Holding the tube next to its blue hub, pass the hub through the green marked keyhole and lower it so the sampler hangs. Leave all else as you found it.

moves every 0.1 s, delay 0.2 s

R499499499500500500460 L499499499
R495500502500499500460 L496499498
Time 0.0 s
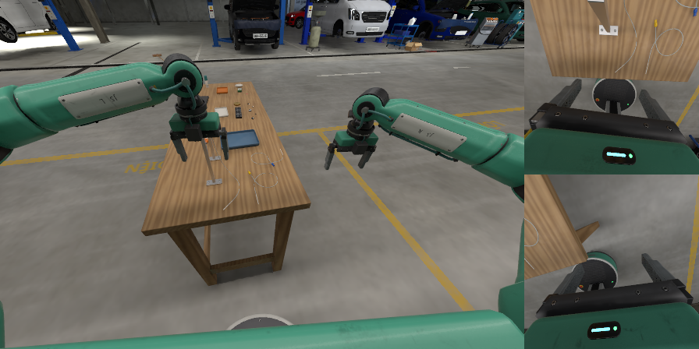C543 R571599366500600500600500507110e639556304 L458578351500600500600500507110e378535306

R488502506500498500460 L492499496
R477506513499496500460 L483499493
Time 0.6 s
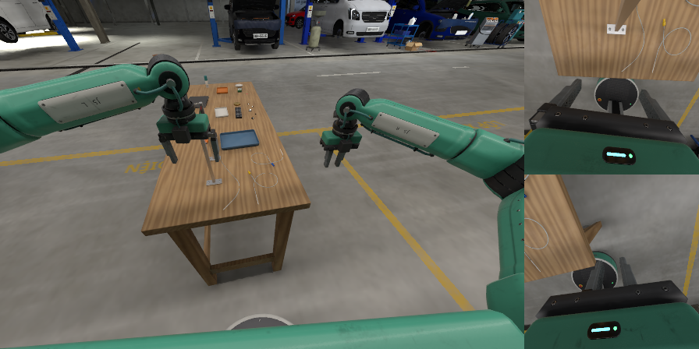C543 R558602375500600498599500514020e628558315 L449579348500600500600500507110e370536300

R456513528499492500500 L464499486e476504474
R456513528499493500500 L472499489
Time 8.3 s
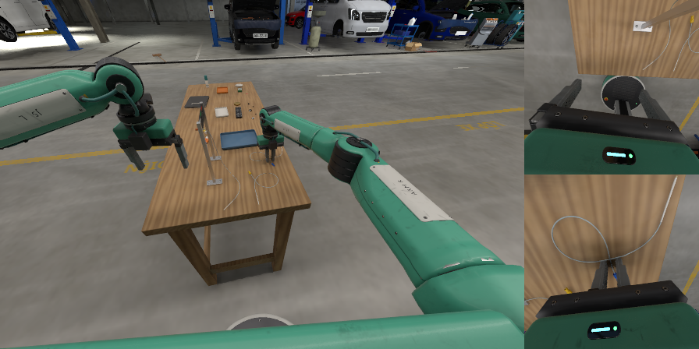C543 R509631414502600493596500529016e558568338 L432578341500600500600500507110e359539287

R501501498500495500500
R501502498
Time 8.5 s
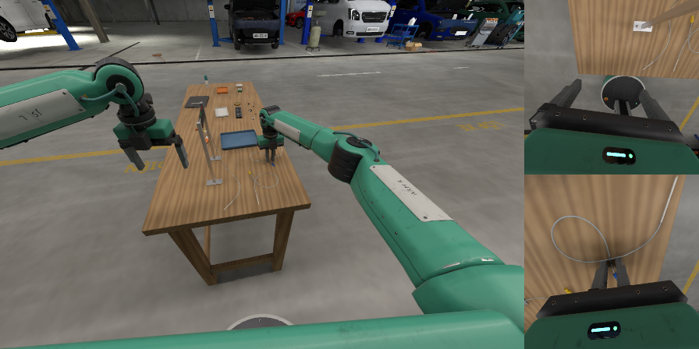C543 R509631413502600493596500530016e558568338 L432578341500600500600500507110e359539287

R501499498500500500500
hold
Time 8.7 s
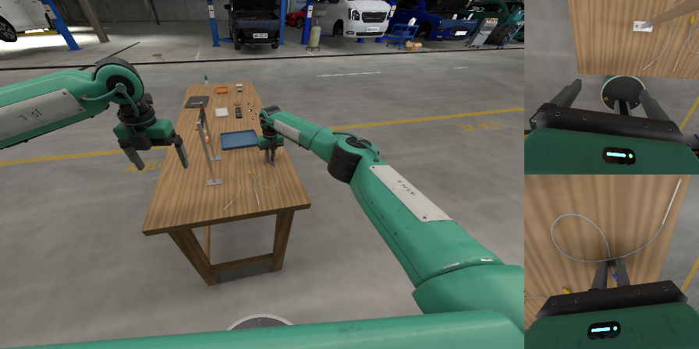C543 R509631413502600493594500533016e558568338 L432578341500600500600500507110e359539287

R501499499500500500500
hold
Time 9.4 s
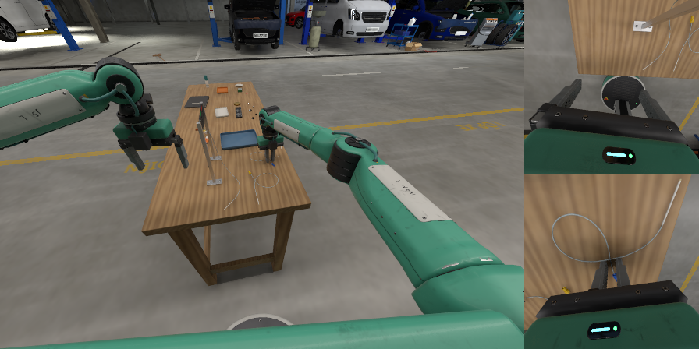C543 R509631414502600493594500533016e557568338 L432578341500600500600500507110e359539287

hold
hold
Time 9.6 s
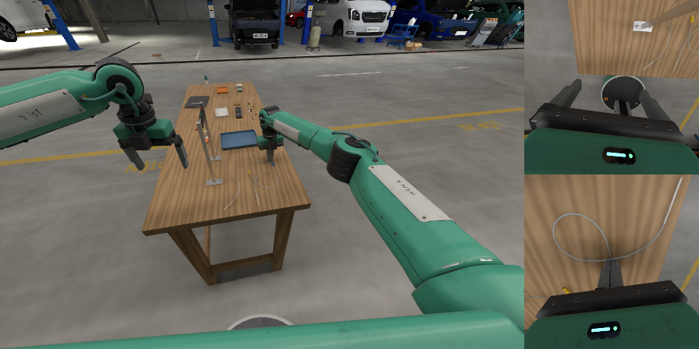C543 R509631413502600493594500533000e557568338 L432578341500600500600500507110e359539287

R501496498
R501492498
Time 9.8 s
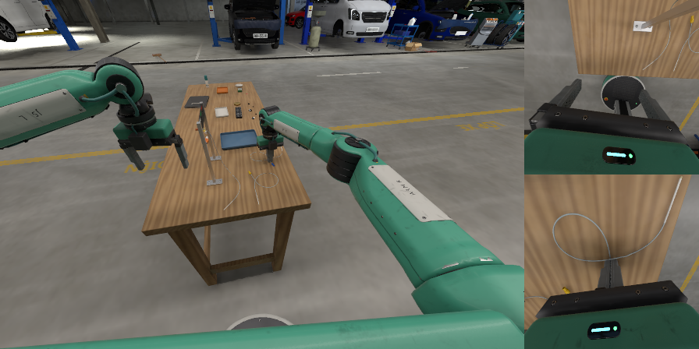C543 R509631413502600493594500533000e557568338 L432578341500600500600500507110e359539287

R501486499
R501480499
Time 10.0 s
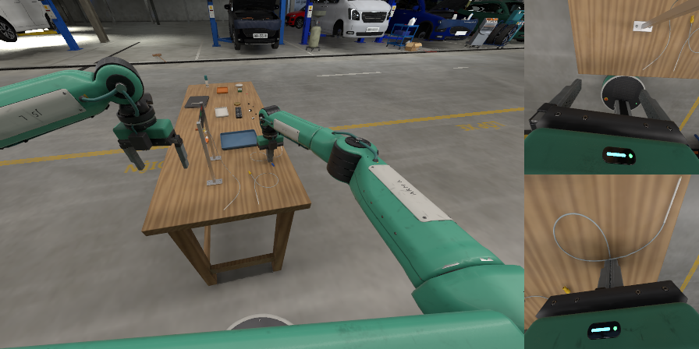C543 R509630413502600493594500533000e557568338 L432578341500600500600500507110e359539287

R501474498
R501470498
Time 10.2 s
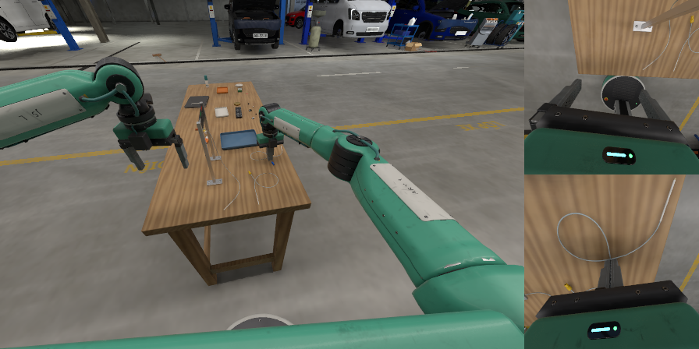C543 R509626414502600493594500533000e558566338 L432578341500600500600500507110e359539287

R502471498
R501475499
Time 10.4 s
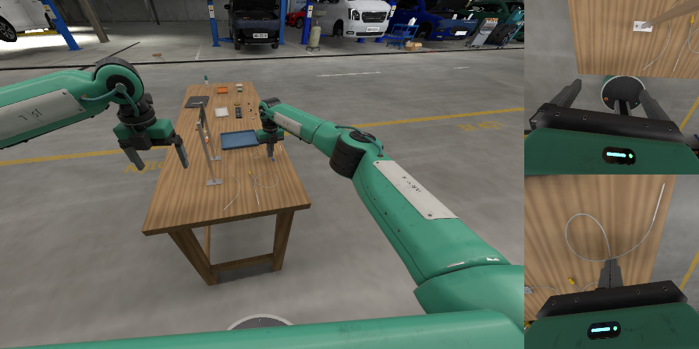C543 R509620413502600493594500533000e559563338 L432578341500600500600500507110e359539287

R501485498
R501492499
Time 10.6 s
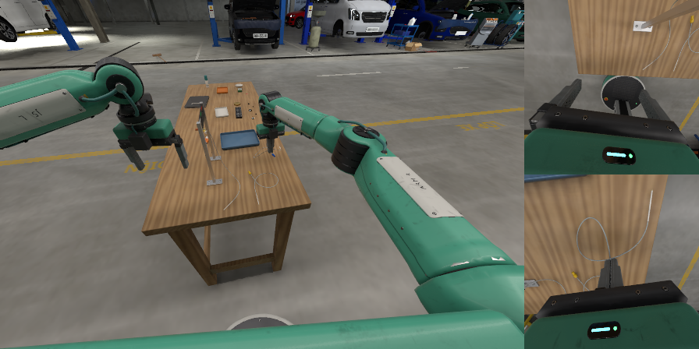C543 R509616413502600493594500533000e559561339 L432578341500600500600500507110e359539287

hold
hold
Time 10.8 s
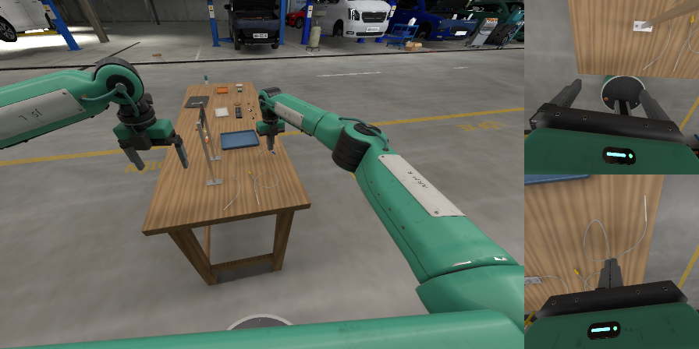C543 R509613413502600493594500533000e559559339 L432578341500600500600500507110e359539287

hold
hold
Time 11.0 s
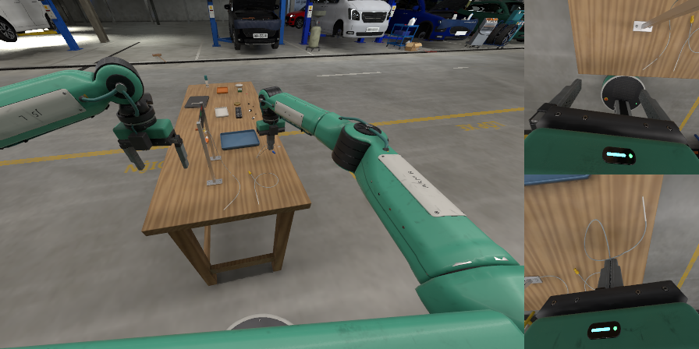C543 R509613414502600493594500533000e559559339 L432578341500600500600500507110e359539287

hold
hold
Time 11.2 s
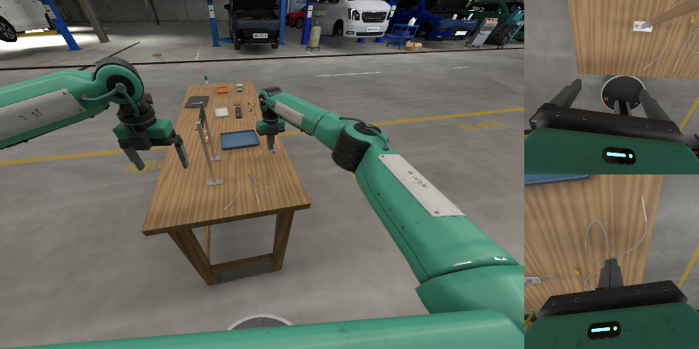C543 R509613414502600493594500533000e559559339 L432578341500600500600500507110e359539287

hold
hold
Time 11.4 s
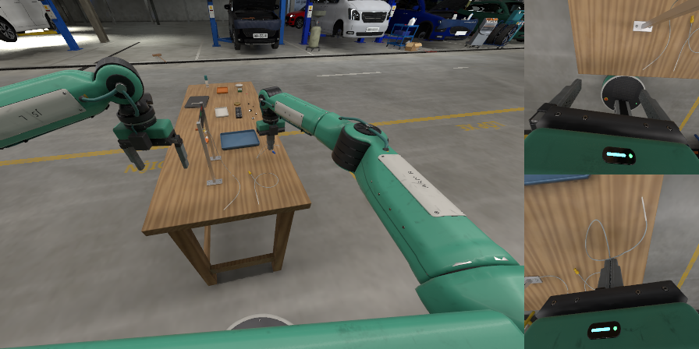C543 R509613414502600493594500533000e559559339 L432578341500600500600500507110e359539287

hold
hold
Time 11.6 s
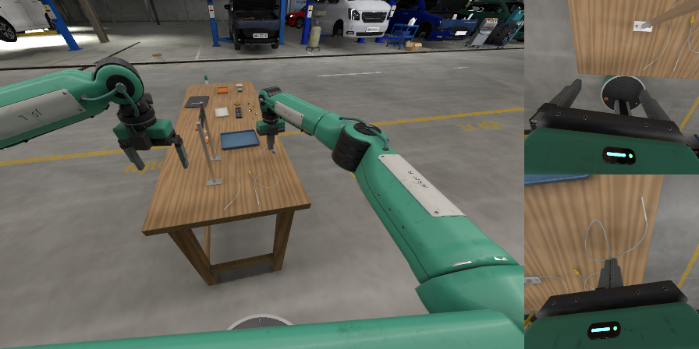C543 R509613414502600493594500533000e559559339 L432578341500600500600500507110e359539287

hold
hold
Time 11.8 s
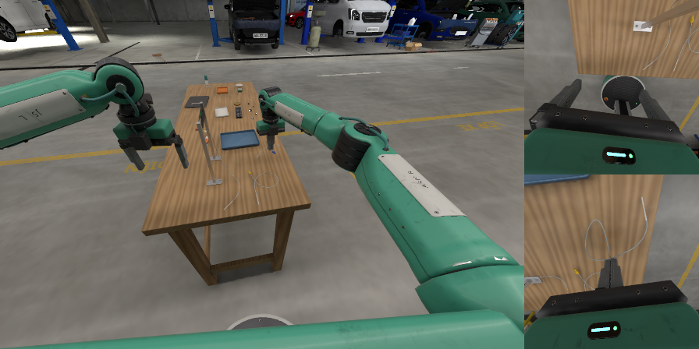C543 R509613414502600493594500533000e559559339 L432578341500600500600500507110e359539287

R499490498502507501500
R497480497503515501500
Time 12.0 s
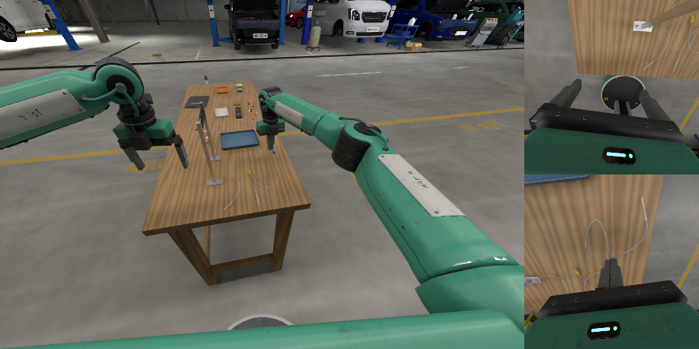C543 R509613414502600493594500533000e559559339 L432578341500600500600500507110e359539287

R495468497504524503500
R492462496504530504500
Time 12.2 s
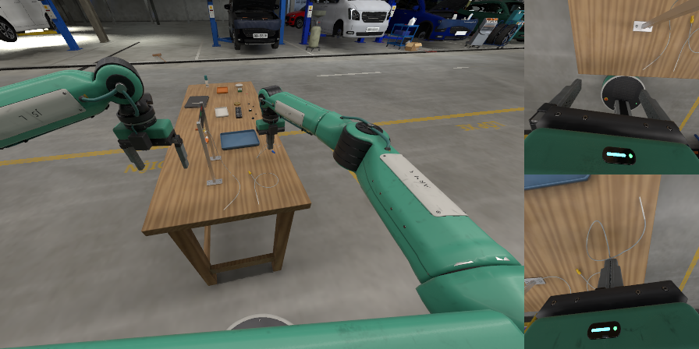C543 R508610413501600495597500523000e561558339 L432578341500600500600500507110e359539287

R489457496504535505500
R486456495503537505500
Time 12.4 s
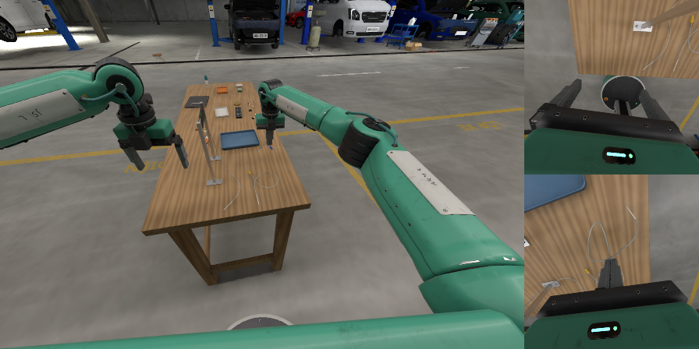C543 R507604413498600497600502509000e562556339 L432578341500600500600500507110e359539287

R483456494502536506500
R480458493502536507500
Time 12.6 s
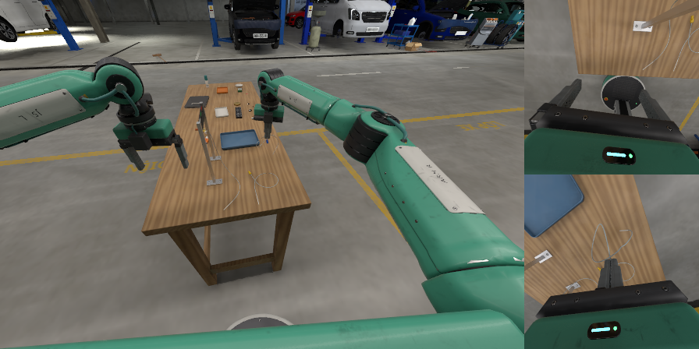C543 R503593412494600502597506476000e564550339 L432578341500600500600500507110e359539287

R477462492501536508500
R472465490500536508500
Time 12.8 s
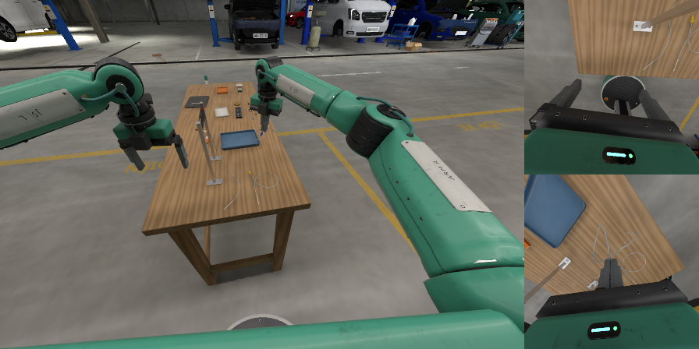C543 R499585411490599505587511453000e565547338 L432578341500600500600500507110e359539287

R467471488500536509500
R463477486499536509500
